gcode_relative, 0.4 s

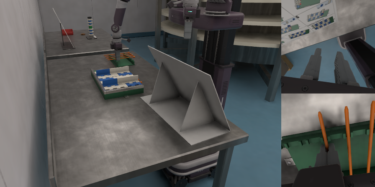R 424 -380 32, -1 0 -100, 0 -100 0, 5. L 269 257 312, -1 -1 -100, -49 -87 1, 30. Base. Camera 857 1133 520, -34 -83 -44, -93 38 0

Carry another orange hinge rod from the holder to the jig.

T1 G91 G1 X-0.1 Y-0.1 Z13.3 A0.0 B0.0 C0.0 S0.0
